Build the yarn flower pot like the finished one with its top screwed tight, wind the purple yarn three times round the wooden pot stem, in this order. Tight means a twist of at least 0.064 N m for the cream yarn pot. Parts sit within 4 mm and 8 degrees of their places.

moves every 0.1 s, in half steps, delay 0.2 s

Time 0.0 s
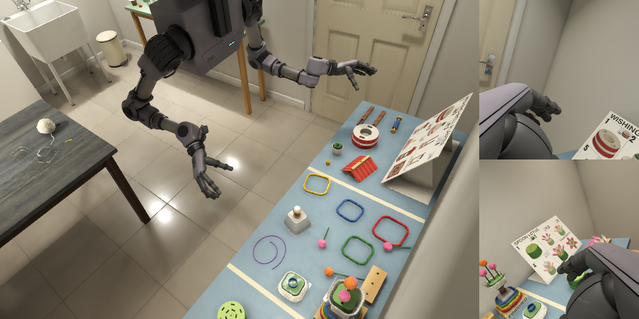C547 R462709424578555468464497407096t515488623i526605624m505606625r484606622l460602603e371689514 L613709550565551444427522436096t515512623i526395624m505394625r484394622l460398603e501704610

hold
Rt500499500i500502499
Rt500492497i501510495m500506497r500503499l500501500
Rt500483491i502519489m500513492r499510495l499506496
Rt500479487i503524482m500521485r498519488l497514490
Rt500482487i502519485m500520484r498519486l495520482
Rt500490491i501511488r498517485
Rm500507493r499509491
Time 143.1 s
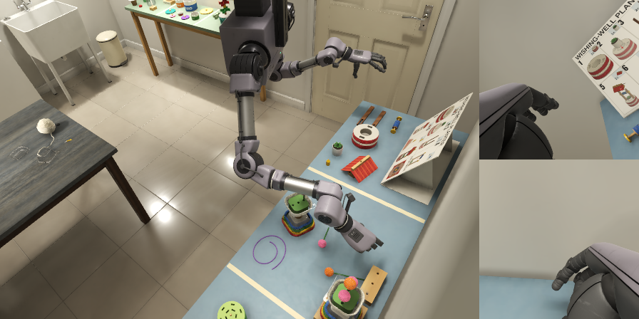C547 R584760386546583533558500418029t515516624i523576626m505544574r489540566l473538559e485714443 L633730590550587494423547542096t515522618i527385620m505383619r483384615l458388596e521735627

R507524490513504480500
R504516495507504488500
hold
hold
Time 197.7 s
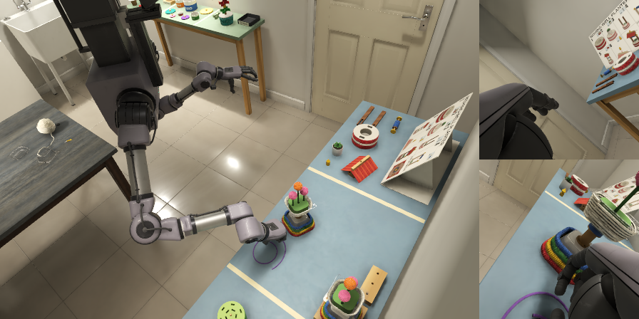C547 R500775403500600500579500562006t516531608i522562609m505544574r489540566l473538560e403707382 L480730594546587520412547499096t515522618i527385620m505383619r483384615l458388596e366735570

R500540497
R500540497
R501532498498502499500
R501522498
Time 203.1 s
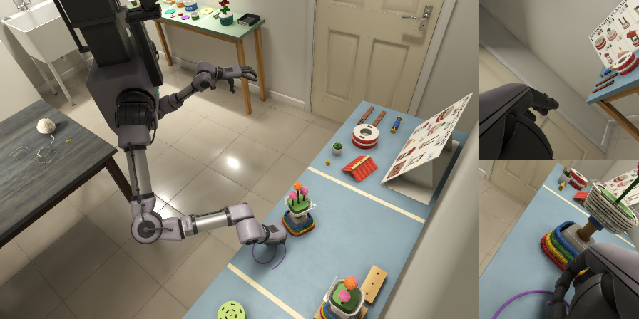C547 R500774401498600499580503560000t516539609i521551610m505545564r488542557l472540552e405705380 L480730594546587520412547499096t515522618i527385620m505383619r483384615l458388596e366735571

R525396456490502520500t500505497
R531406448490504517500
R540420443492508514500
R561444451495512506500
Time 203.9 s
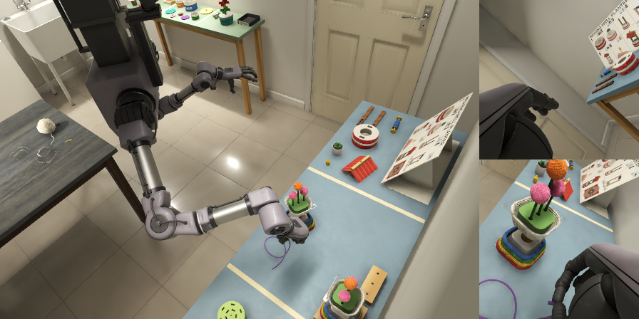C547 R517743382482598492583520552000t516539609i521551610m505545564r488542557l472540552e429699382 L480730594546587520412547499096t515522618i527385620m505383619r483384615l458388596e366735570

R608502545500510483500
R602508560499510484500
R592510571501510486500
R584512585501510488500
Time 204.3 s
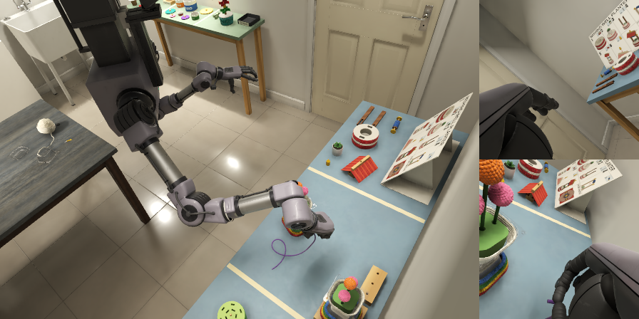C547 R539742389492599494589510545000t516539609i521551610m505545564r488542557l472540552e448705400 L480730594546586520412547499096t515522618i527385620m505383619r483384615l458388596e366735570

R573512593500508490500
R555514600500508493500
R541518610501508496500
R521518613501506498500
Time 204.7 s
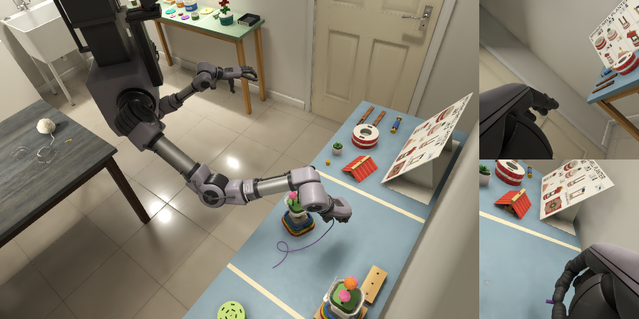C547 R556744406498600496592503539000t516539609i521551610m505545564r488542557l472540552e459706418 L480730594546587520412547499096t515522618i527385620m505383619r483384615l458388596e366735570

R504520615501504498500
R485518611503504500500
R468518611503504502500
R450512605502504504500
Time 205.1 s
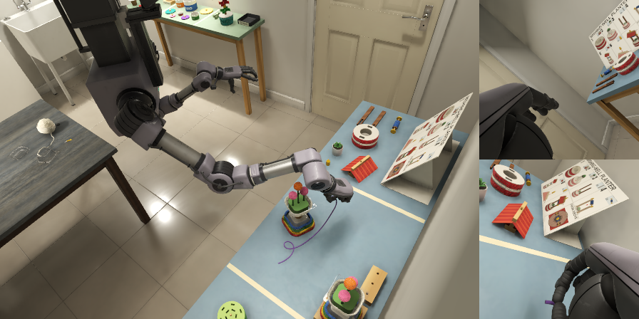C547 R560748428499600497593502536000t516539609i521551610m505545564r488542557l472540552e459712433 L480730594546587520412547499096t515522618i527385620m505383619r483384615l458388596e366735570

R435508591501504506500
R420506578502504507500
R410506565501504508500
R400506548501504508500
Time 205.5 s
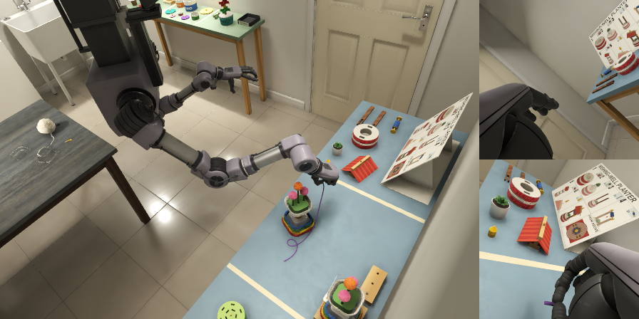C547 R549750449497600499594504533000t516539609i521551610m505545564r488542557l472540552e449722445 L480730594546587520412547499096t515522618i527385620m505383619r483384615l458388596e366735570

R392504532501506508500
R387504511500506510500
R385506494497506510500
R392506475496506512500
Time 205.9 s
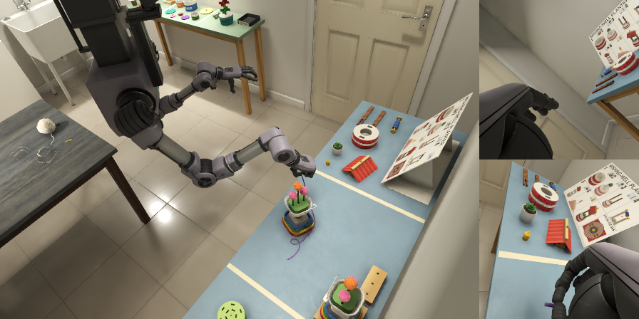C547 R528751458492600500595508529000t516539609i521551610m505545564r488542557l472540552e433731452 L480730594546587520412547499096t515522618i527385620m505383619r483384615l458388596e366735570

R397504458494506511500
R405504440490508510500
R411504425487508510500
R428504412486508509500
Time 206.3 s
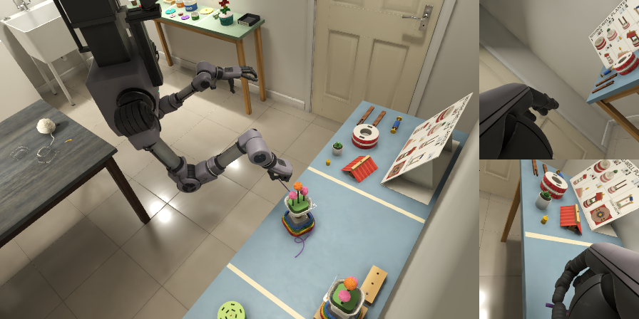C547 R506751453486599497596515523000t516539609i521551610m505545564r488542557l472540552e416736448 L480730594546587519412547499096t515522618i527385620m505383619r483384615l458388596e366735571

R445504402484508508500
R464504394481508509500
R478502389480508507500
R496502388481508506500
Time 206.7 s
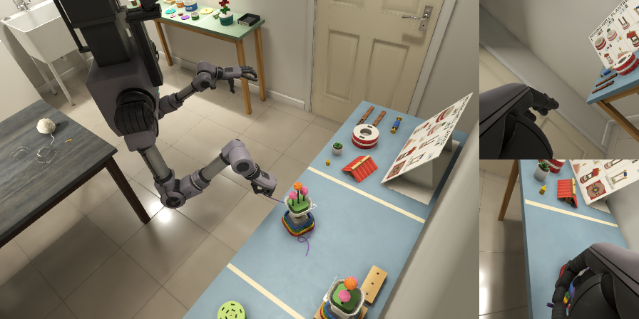C547 R491752435479597488596522515000t516539609i521551610m505545564r488542557l472540552e406735425 L480730594546587519412547499096t515522618i527385620m505383619r483384615l458388596e365735571

R513504388482510504500
R534504391483510503500
R550502395487508500500
R565502406492506497500
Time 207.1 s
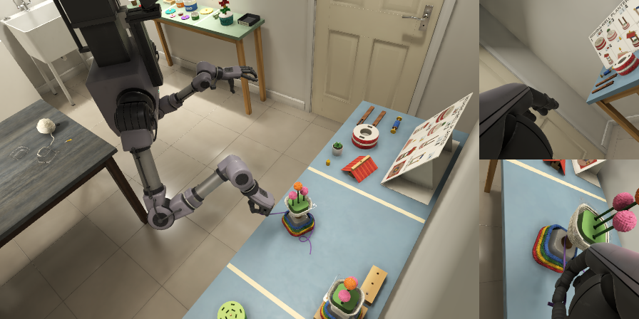C547 R491753411474594477596528506000t516539609i521551610m505545564r488542557l472540552e406724400 L480730594546587519412547499096t515522618i527385620m505383619r483384615l458388596e365735571

R575502416495506494500
R588502428499506492500
R599502444503506490500
R606502461506504489500
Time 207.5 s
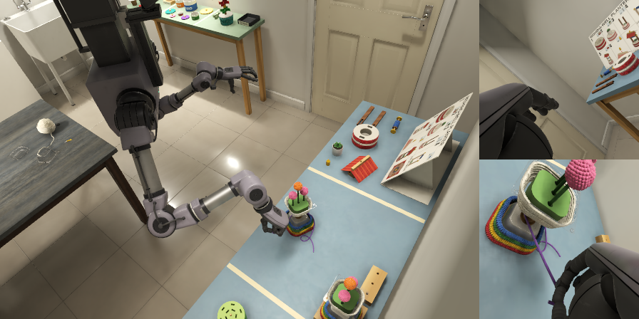C547 R504753392474593474596526499000t516539609i521551610m505545564r488542557l472540552e416717394 L480730594546587519412547499096t515522618i527385620m505383619r483384615l458388596e365735570

R611504478507504488500
R612504496508502486500
R615504513510500487500
R609502534510500487500
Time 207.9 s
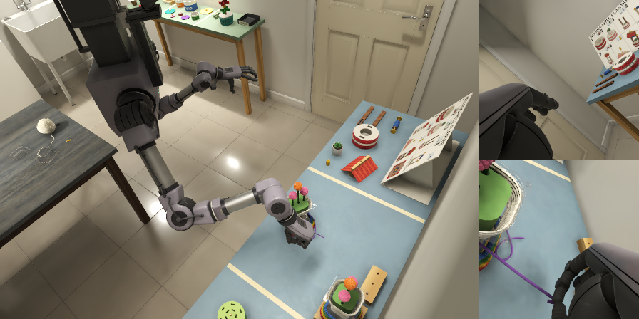C547 R526754384480596479598520497000t516539609i521551610m505545564r488542557l472540552e435716403 L480730594546587520412547499096t515522618i527385620m505383619r483384615l458388596e366735570

R603502546510498487500
R563502536506498492500
R526502519
hold
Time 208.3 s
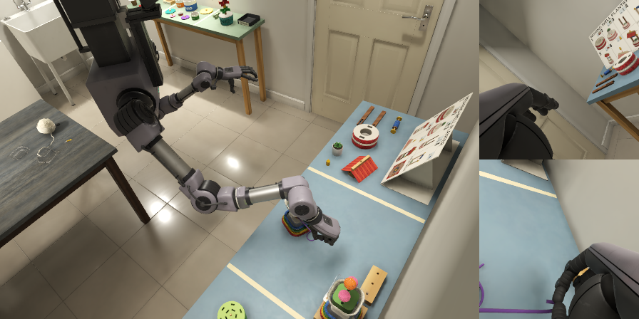C547 R547754389488598486599512498000t516539609i521551610m505545564r488542557l472540552e452712415 L480730594546586520412547499096t515522618i527385620m505383619r483384615l458388596e366735570

hold
R502500504
hold
hold
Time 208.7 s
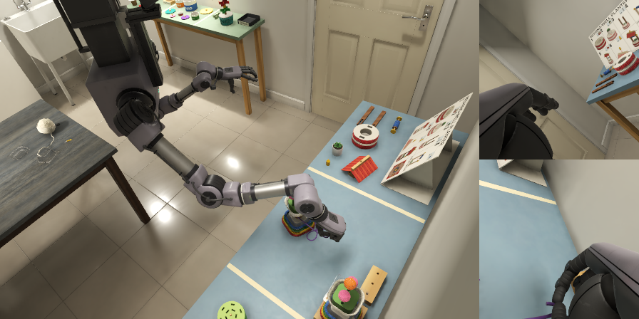C547 R549755390489598486599511498000t516539609i521551610m505545564r488542557l472540552e452712416 L480730594546587520412547499096t515522618i527385620m505383619r483384615l458388596e366735570

hold
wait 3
R505500506
R533500532505500496500
R564500565509498492500
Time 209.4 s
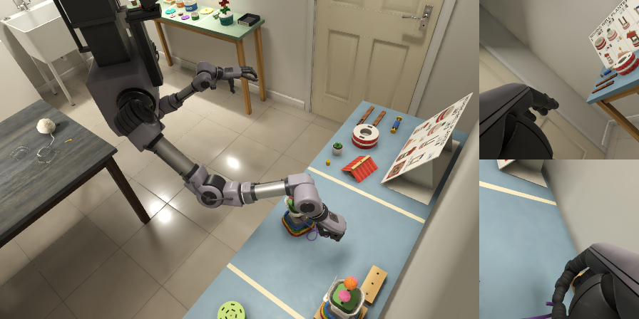C547 R549755391489598486599511498000t516539609i521551610m505545564r488542557l472540552e453712416 L480730594546587520412547499096t515522618i527385620m505383619r483384615l458388596e366735570

R573498589510496493500
R559500598509496494500
R540502604509496494500
R525504608510496497500
